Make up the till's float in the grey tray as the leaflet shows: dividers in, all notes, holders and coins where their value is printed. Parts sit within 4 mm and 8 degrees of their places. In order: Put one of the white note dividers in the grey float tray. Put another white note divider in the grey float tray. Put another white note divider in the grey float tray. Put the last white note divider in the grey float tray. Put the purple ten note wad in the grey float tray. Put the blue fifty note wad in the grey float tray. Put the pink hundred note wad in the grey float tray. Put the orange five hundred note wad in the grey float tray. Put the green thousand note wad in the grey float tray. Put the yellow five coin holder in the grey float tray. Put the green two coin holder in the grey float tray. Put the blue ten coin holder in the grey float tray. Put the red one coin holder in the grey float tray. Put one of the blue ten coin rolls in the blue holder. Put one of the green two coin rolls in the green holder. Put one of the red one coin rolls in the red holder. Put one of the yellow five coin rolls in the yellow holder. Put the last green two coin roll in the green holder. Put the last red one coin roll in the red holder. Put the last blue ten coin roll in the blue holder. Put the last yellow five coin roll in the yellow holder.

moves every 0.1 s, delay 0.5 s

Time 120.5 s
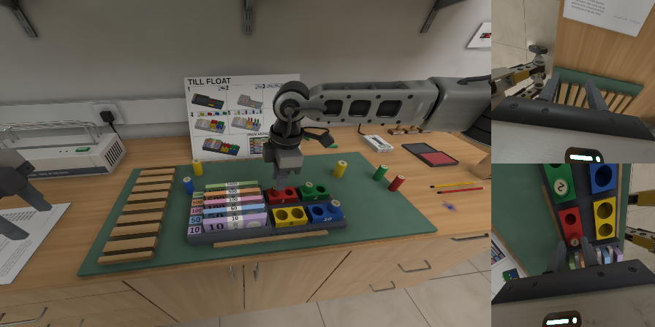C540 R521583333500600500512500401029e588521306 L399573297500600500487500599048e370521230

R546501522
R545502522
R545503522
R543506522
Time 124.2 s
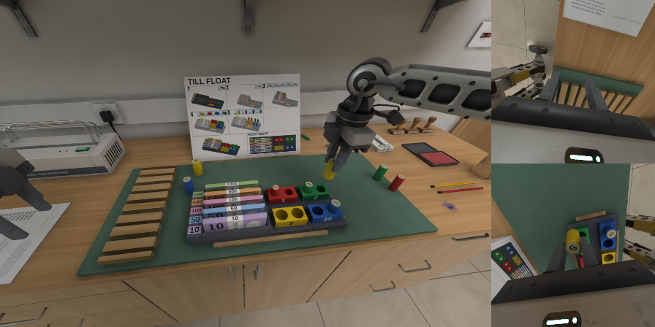C540 R554575339500600501512501401027e608520290 L399573297500600500487500599048e370521230

R484514485
R494516494
R499511499
hold
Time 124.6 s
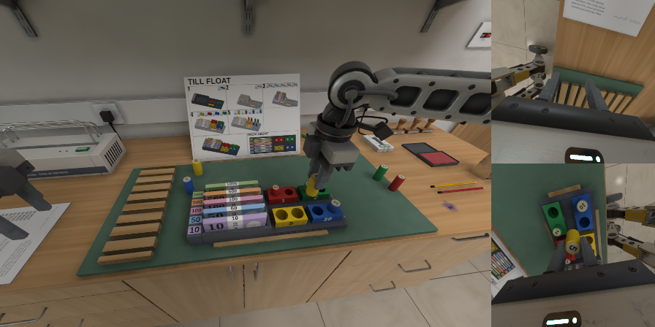C540 R538574323501600501512500401027e604519294 L399573297500600500487500599048e370521230

hold
hold
R500502500
R500505500
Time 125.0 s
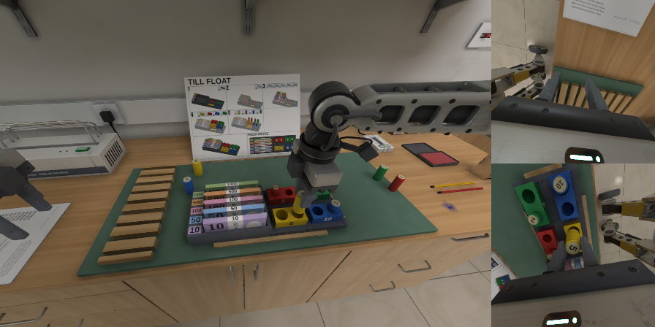C540 R531580316500600500512500401027e600520298 L399573297500600500487500599048e370521230

R500509499
R500512499
R500516500
R500517500
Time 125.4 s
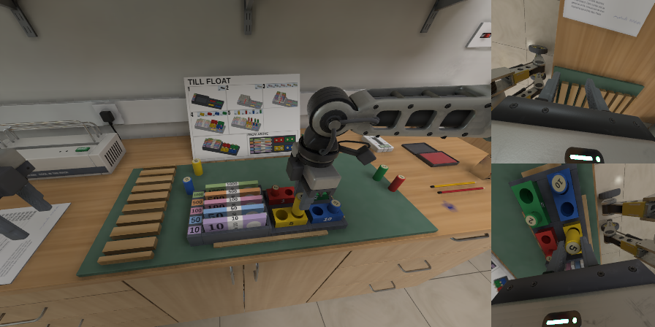C540 R530581316500600500512500401027e600520298 L399573297500600500487500599048e370521230

R500512500
R500507500500500500510
R500503500500500500508
hold
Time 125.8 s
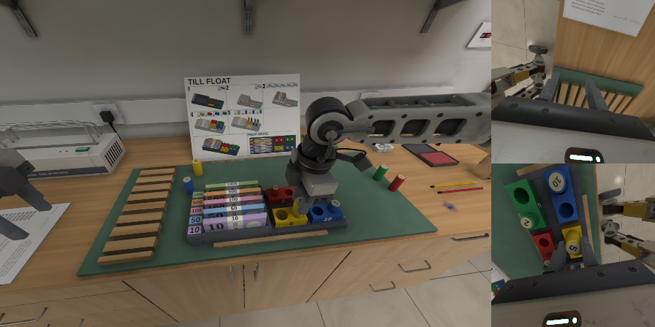C540 R530586316500600500512500401027e600522298 L399573297500600500487500599048e370521230

hold
hold
R500498500
R501494500
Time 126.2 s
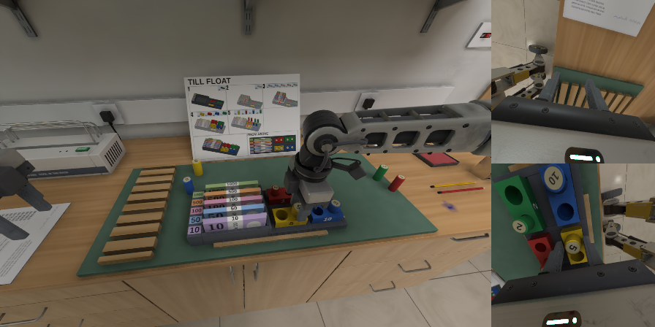C540 R530591316500600500512500401037e600524299 L399573297500600500487500599048e370521230

R502484501
R506476503
R518478510
R532485517500500500506
R543490522e525498475
R548493525
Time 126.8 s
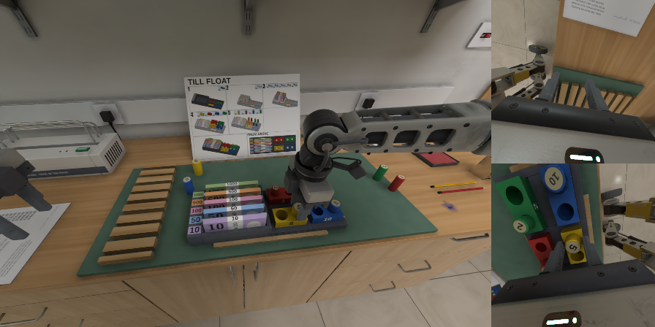C540 R531590316500600500512500401035e600524298 L399573297500600500487500599048e370521230

R549495526
R550497526
R550499526
R550500526
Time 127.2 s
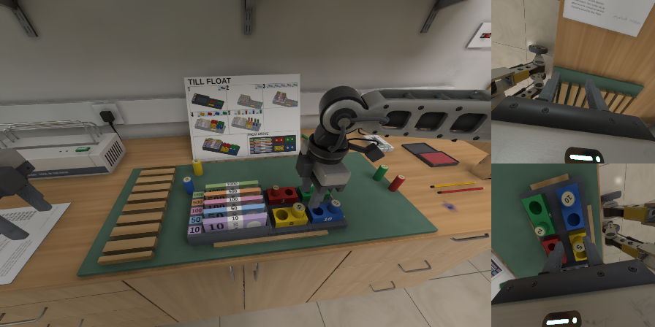C540 R538581320500600500512500401041e605522293 L399573297500600500487500599048e370521230

R550500526
R550501526
R550502526e501499498
R549503526e498497503
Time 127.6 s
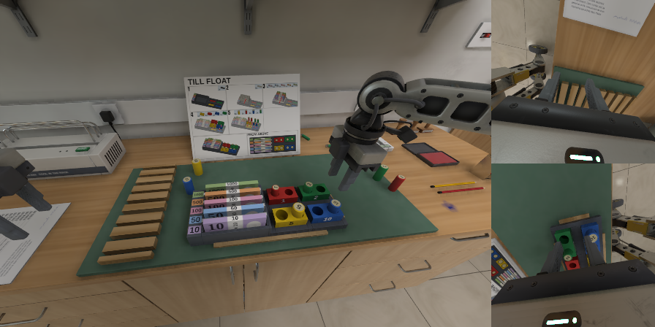C540 R559579331500600500512500401041e614523284 L399573297500600500487500599048e370521230

R547505525
R544508523
R534513518
R521516512
